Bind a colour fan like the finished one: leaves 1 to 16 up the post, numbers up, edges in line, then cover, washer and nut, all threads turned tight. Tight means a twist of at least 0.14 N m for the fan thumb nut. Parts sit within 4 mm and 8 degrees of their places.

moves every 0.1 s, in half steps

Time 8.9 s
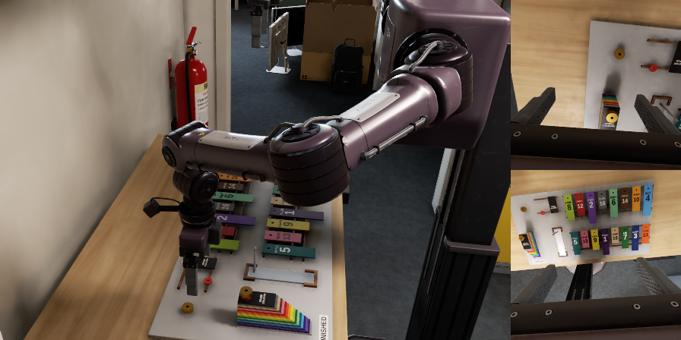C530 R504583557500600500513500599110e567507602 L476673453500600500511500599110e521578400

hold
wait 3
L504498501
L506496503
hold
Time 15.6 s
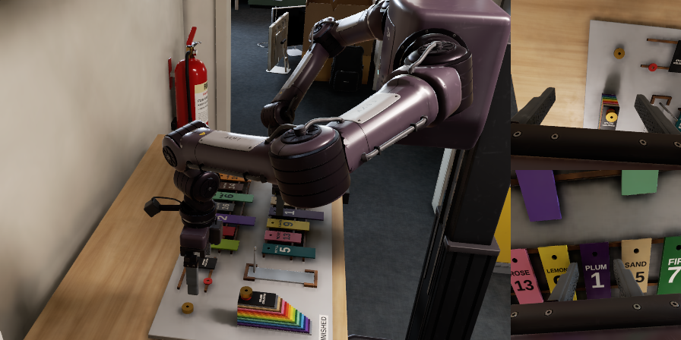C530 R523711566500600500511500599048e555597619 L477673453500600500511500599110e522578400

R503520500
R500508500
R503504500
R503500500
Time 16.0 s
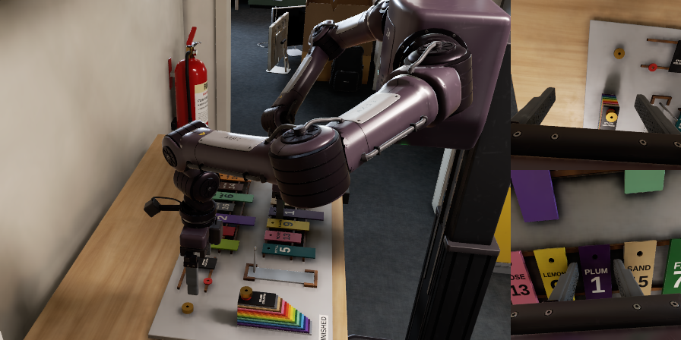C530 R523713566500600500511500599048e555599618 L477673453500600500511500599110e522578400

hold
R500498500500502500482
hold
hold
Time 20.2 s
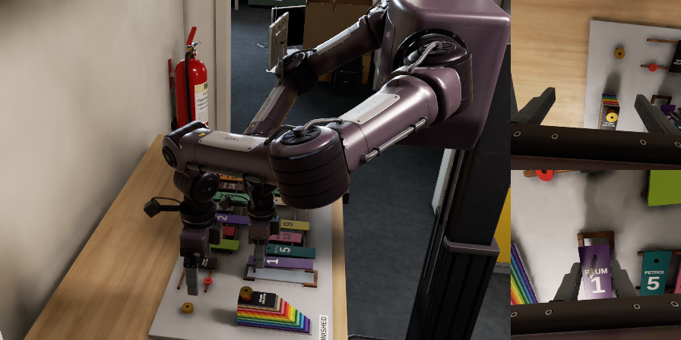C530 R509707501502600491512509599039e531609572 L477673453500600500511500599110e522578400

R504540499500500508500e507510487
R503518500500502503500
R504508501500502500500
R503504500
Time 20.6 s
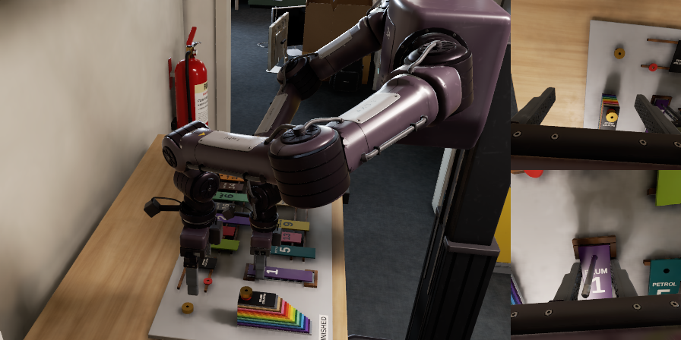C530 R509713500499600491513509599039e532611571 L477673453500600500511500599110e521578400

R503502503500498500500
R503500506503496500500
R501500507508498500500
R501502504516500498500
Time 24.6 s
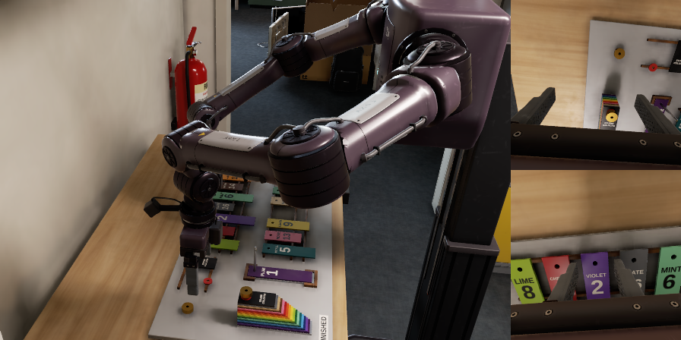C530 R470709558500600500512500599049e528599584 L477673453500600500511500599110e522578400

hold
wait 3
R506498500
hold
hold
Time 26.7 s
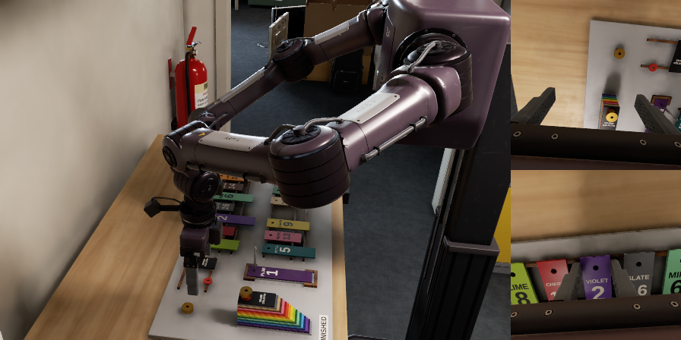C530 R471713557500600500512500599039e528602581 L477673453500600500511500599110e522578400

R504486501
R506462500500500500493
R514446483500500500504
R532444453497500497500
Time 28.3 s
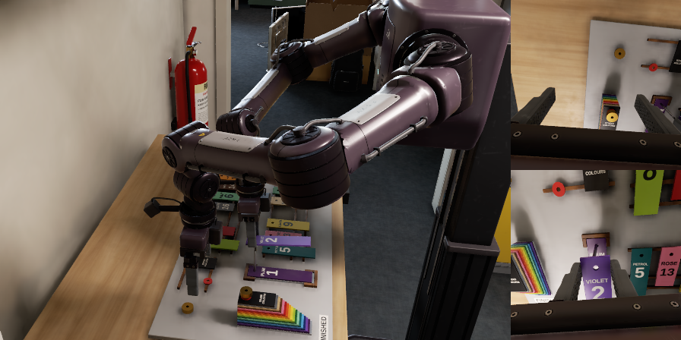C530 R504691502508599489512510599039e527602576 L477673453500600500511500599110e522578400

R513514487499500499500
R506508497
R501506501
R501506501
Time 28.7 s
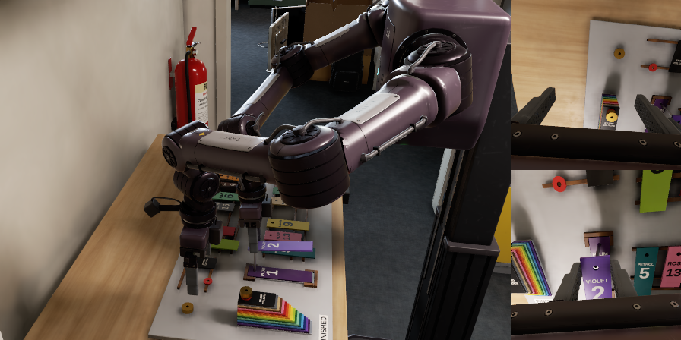C530 R505694501509599489512510599039e527604574 L477673453500600500511500599110e521578400

R504506501
R503502503
hold
hold
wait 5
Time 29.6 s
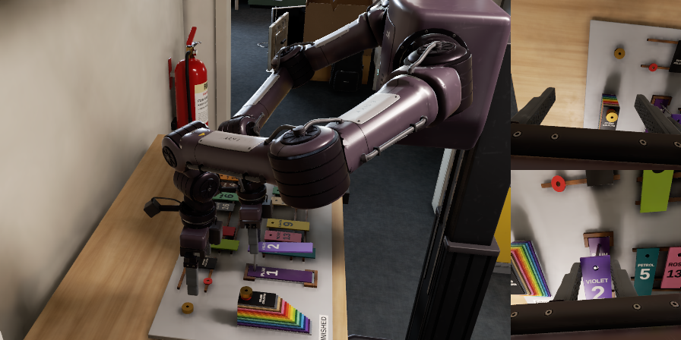C530 R505694501509599489512510599039e528604574 L477673453500600500511500599110e522578400

R500512503
R500526503501500501500
R503544503506500506500
R504556501513500510500
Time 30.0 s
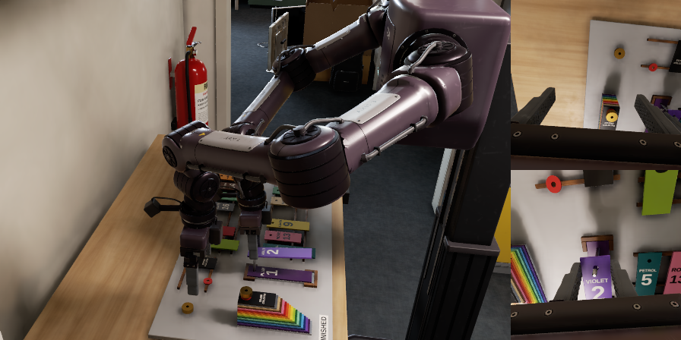C530 R505700501508599491512509599039e529606572 L477673453500600500511500599110e522578400

R503562500514500511500
R503558500513500513500
R501538501
R501514501503500503510
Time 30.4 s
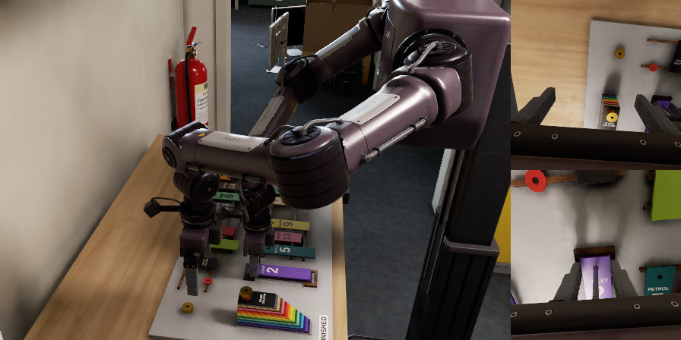C530 R505712501500600500511500599039e531610564 L477673453500600500511500599110e521578400

R503502503500500500509
hold
hold
R503498500
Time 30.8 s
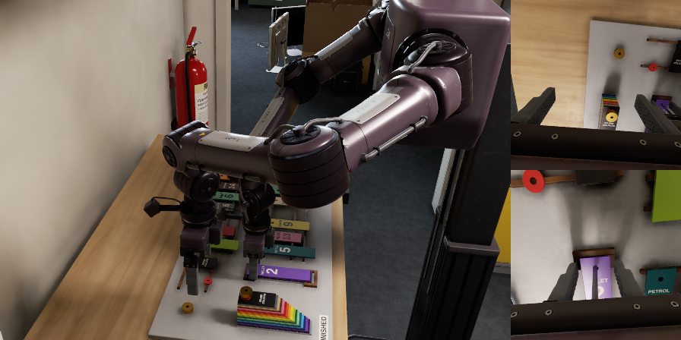C530 R505713501500600500511500599048e531610564 L477673453500600500511500599110e521578400

hold
hold
hold
R501472501e489484503
R503444503
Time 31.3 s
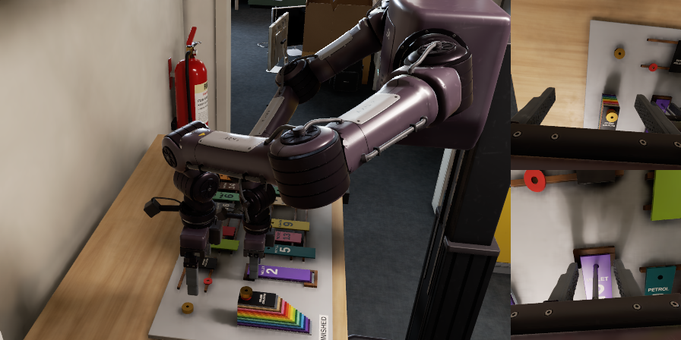C530 R505711501500600500511500599048e530609564 L477673453500600500511500599110e521578400

R501418504
R504408513
R510426544
R516456578e504478579
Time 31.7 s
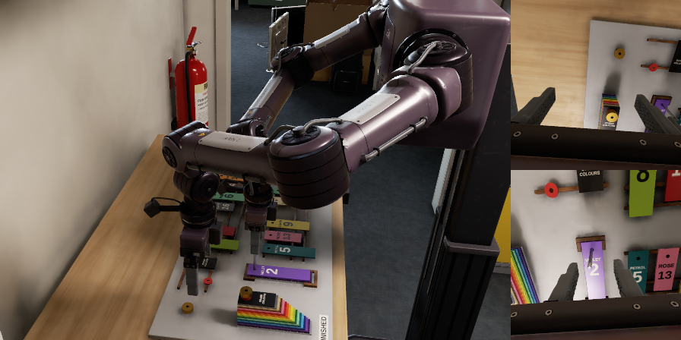C530 R506693505500600500511500599048e527603574 L477673453500600500511500599110e521578400

R521484599e517484589
R522504606e529490590
R522516606e538492587
R522518603
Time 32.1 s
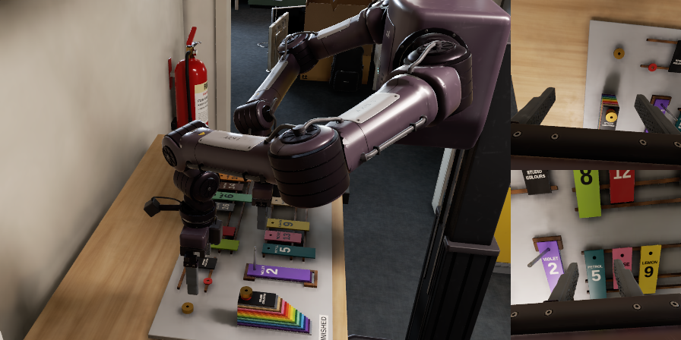C530 R510693528500600500511500599048e533600594 L477673453500600500511500599110e521578400

R522518603
R522520603
R521520604
R521520604e552476562
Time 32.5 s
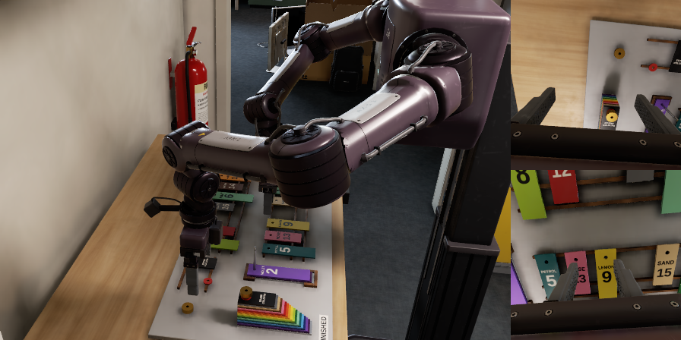C530 R514697548500600500511500599048e545598612 L477673453500600500511500599110e522578400

R522518603
R521518602
R522520603
R522518603
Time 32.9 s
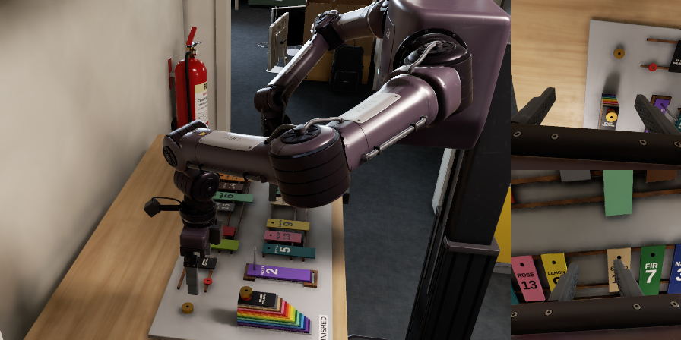C530 R518701571500600500511500599048e558592624 L477673453500600500511500599110e522578400

R521518602e544476529
R521520602e538476524
R518518602
R520516597
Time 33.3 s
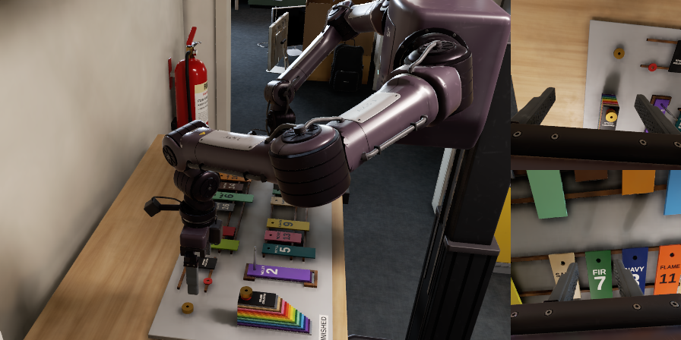C530 R522706597500600500511500599048e569587630 L477672453500600500511500599110e522578400

R516514578
R512510554
R507504527
hold
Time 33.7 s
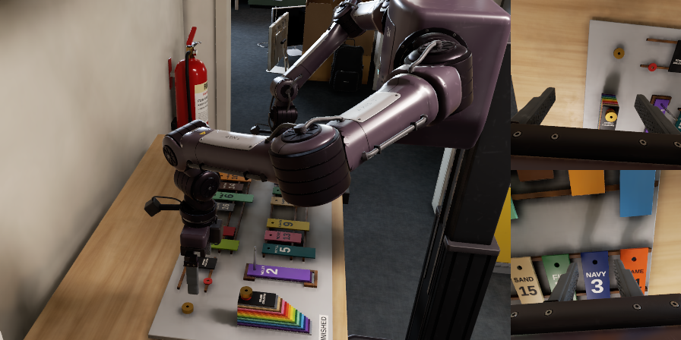C530 R525709610500600500511500599048e573586632 L477672453500600500511500599110e521578400

R501498499
hold
hold
hold
R501498496
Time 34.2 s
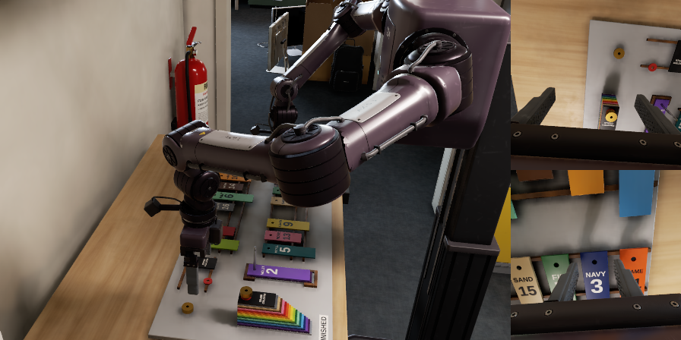C530 R525709610500600500511500599048e573586632 L477673453500600500511500599110e521578400

hold
hold
hold
R501514499
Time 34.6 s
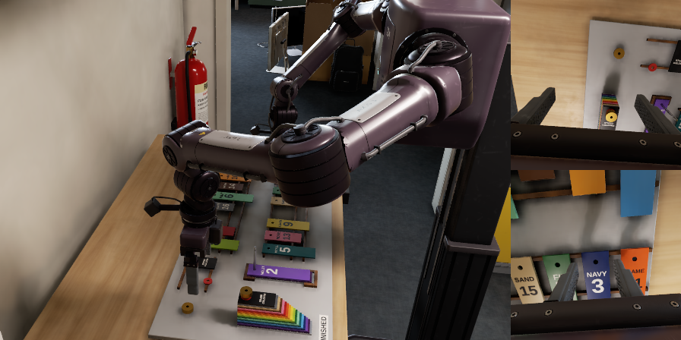C530 R524709610500600500511500599048e573586632 L477673453500600500511500599110e521578400

R501526499
R501522499
R501508499
R503502497
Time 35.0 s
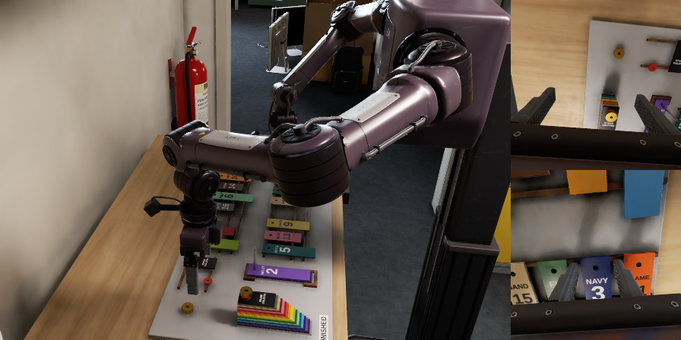C530 R524713610500600500511500599048e571588630 L477673453500600500511500599110e521578400

hold
hold
R501498499500500500486
hold
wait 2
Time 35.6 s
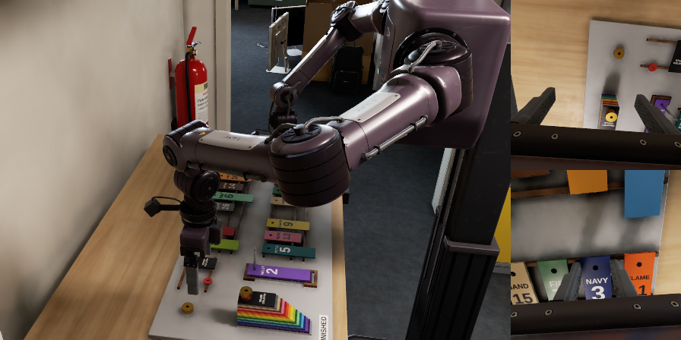C530 R524713609500600500511500599039e571588630 L477673453500600500511500599110e521578400

R501496499
R501476499
R501454493500500500493
R495450462499500499504
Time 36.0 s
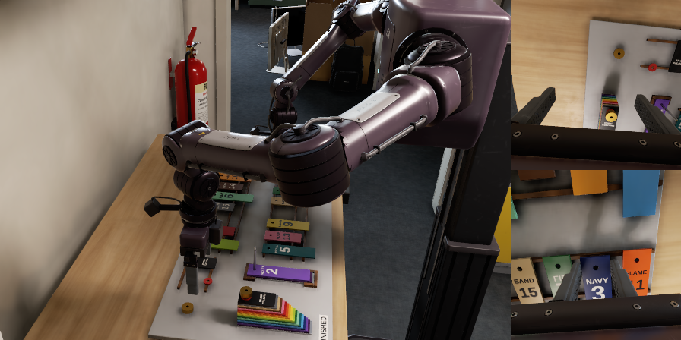C530 R524708609500600500511500599039e573586632 L477673453500600500511500599110e521578400

R486458428e474496495
R485470410497500497500e457504486
R483478403e453516479
R483484400497500497500
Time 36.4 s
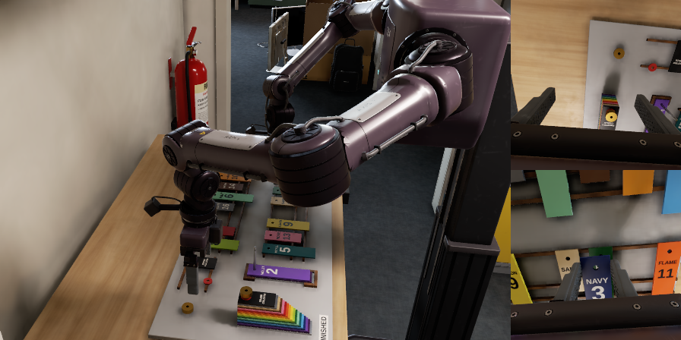C530 R522702593501600498511502599039e567586630 L477672453500600500511500599110e521578400

R483484400497500497500
R485484401497500497500
R485484401497500497500
R483484403497500497500e439522454
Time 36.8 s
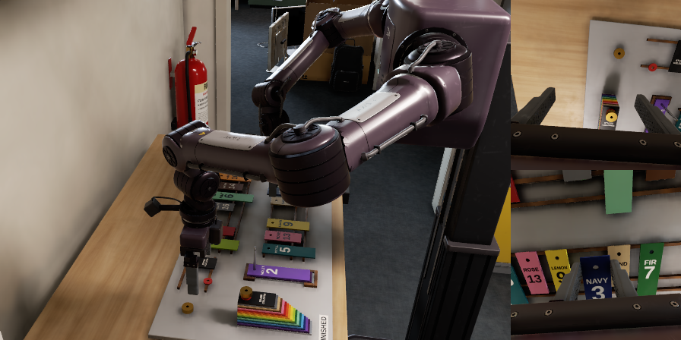C530 R517698568504600496512504599039e556592622 L477673453500600500511500599110e521578400

R482484401497500497500e437518450
R482484401497500497500e441520446
R483482403496500499500e446520441
R485484404496500499500e447516437
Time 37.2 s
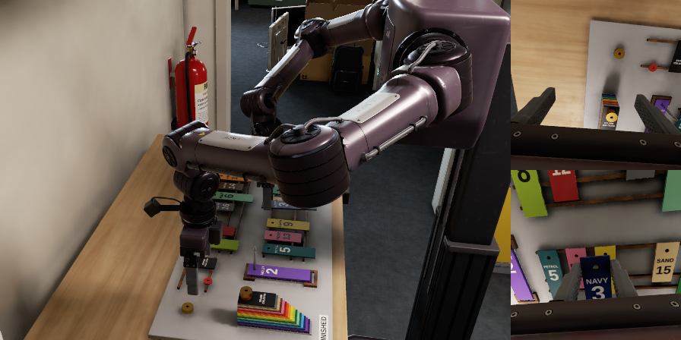C530 R513694546506600493512506599039e543596610 L477673453500600500511500599110e522578400

R483484403
R483484403497500497500
R483484403497500497500
R483486403496500499500
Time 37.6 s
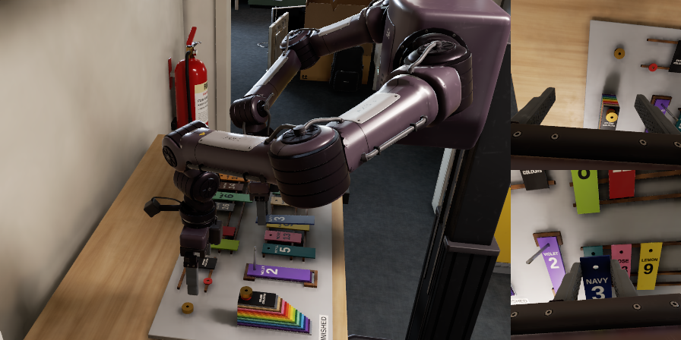C530 R509691524507599492512508599039e533600594 L477673453500600500511500599110e522578400

R485488404496500499500
R488494415e471502421
R488502429497500500500e478500431
R491510455497500500500
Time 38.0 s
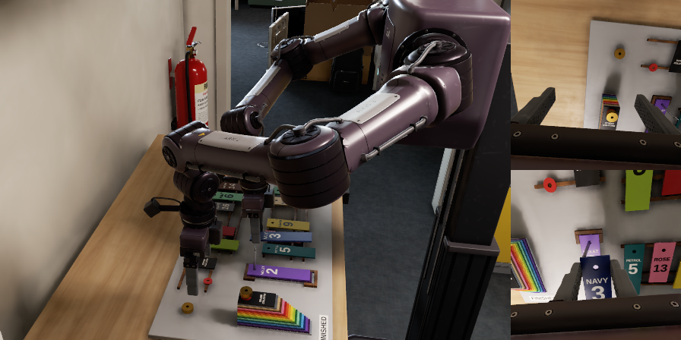C530 R506690505508599490512509599039e527601577 L477673453500600500511500599110e522578400

R497516477
R501512493
R503508500
R501506501
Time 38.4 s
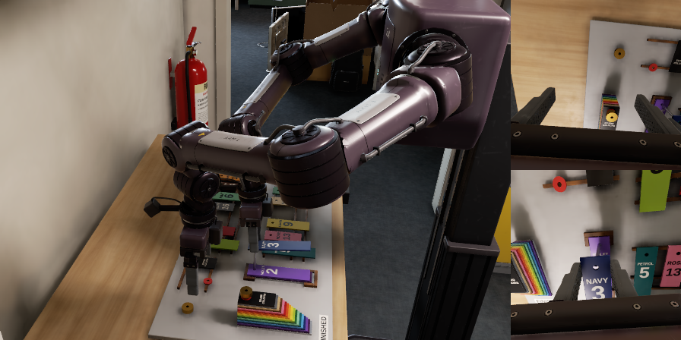C530 R505693501509599489512510599039e527602574 L477673453500600500511500599110e521578400

R501506499
hold
hold
hold
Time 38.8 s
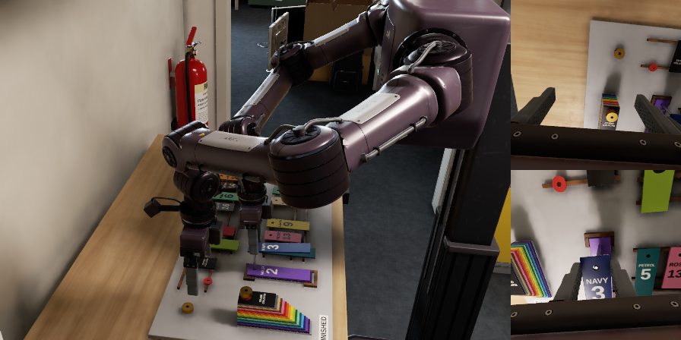C530 R505694501509599489512510599039e527603573 L477673453500600500511500599110e522578400

hold
hold
R501498504
R503498506
hold
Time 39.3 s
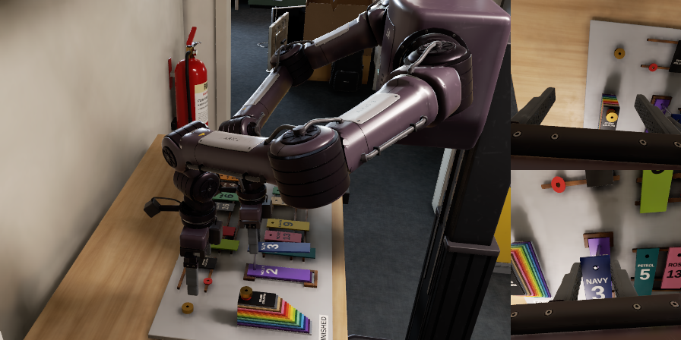C530 R505694501509599489512510599039e527603574 L477673453500600500511500599110e522578400

hold
hold
R501512501
R501526501
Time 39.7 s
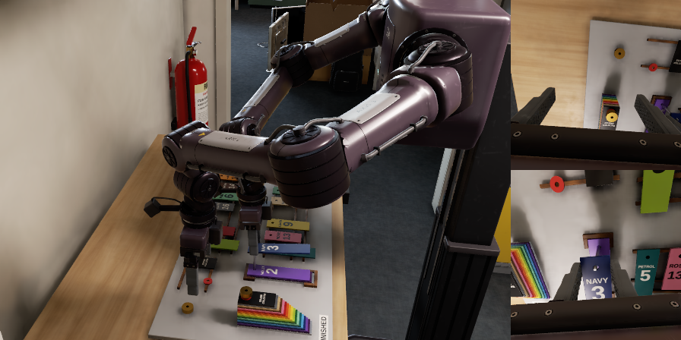C530 R505695501509599489512510599039e527603573 L477673453500600500511500599110e522578400

R501542501507500504500
R503554500513500510500
R503558500513500513500
R504554501513500513500
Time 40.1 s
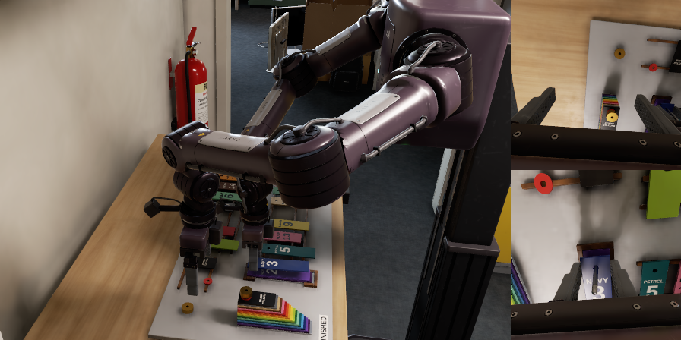C530 R505708501502600498512502599039e529607567 L477673453500600500511500599110e521578400

R503534503
R501512501503500503510
R503502503500500500509
hold
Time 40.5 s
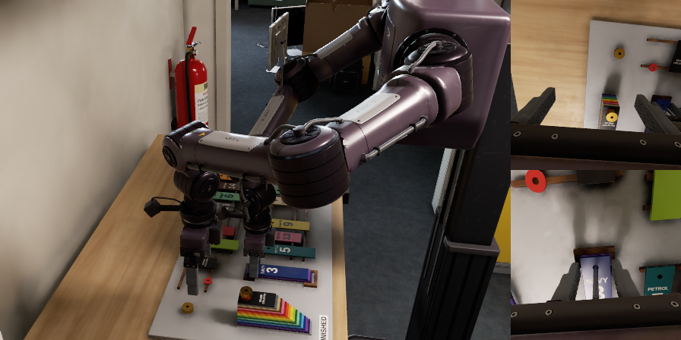C530 R505712501500600500512500599043e530609564 L477673453500600500511500599110e521578400

R501500501
hold
hold
hold
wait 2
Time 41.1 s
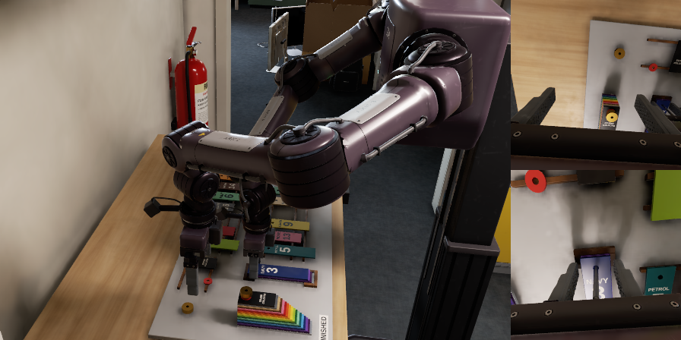C530 R505712501500600500512500599048e530609564 L477673453500600500511500599110e521578400

R503472503e489486503
R503444503
R501422504
R500412511
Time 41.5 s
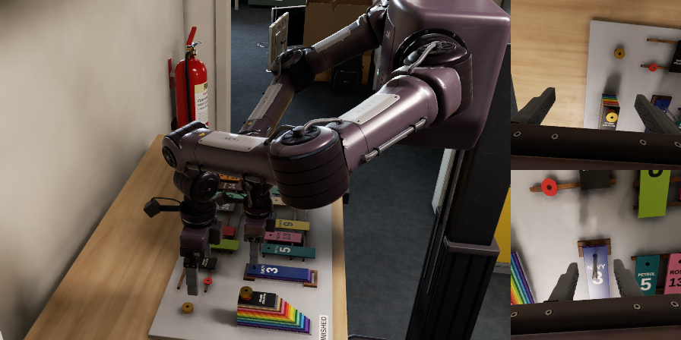C530 R505699502500600500512501599048e527605568 L477673453500600500511500599110e521578400

R493428544
R487458579e498472568
R483486598e508478575
R483504603e516484572
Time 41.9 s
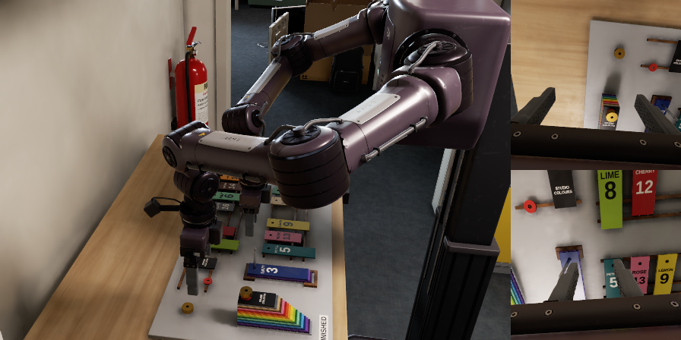C530 R502691519500600500512500599048e527599582 L477673453500600500511500599110e521578400

R484512602
R483514601
R483514601
R484514602
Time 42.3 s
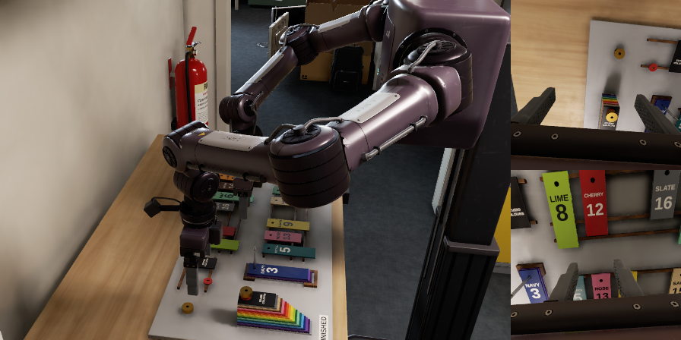C530 R497694541500600500512500599048e533597598 L477673453500600500511500599110e522578400

R483514603
R481516602e522484541
R483516601
R483514601
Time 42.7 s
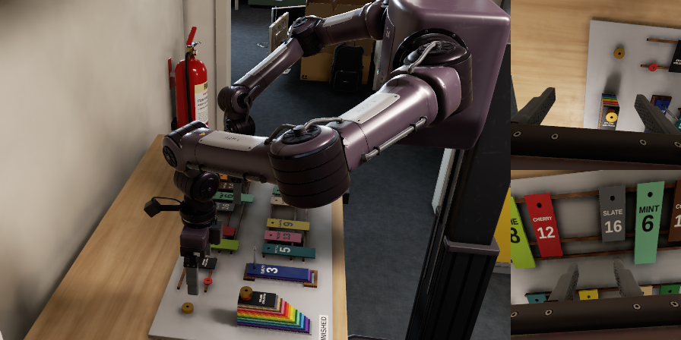C530 R492698564500600500512500599048e539594608 L477673453500600500511500599110e522578400

R484514602
R483514601
R483514601
R483514601e504494507
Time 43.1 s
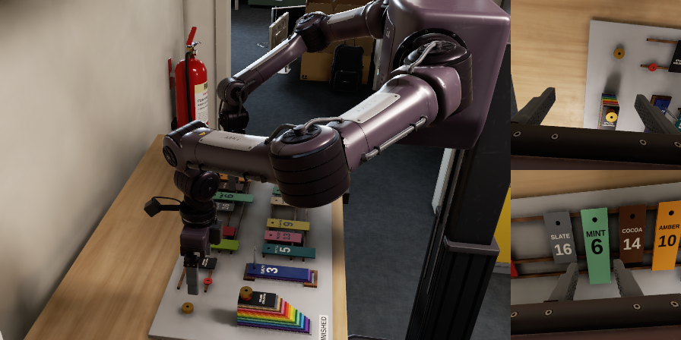C530 R488701584500600499512500599048e544592614 L477673453500600500511500599110e522578400

R484514599e499494501
R481514599e494500494
R483514601e487504487
R484514599
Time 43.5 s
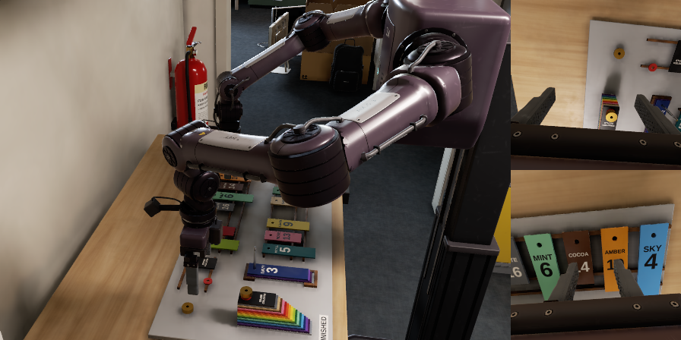C530 R483706609500600499512501599048e544591614 L477673453500600500511500599110e522578400

R483512595
R484512591
R490510574
R494506552
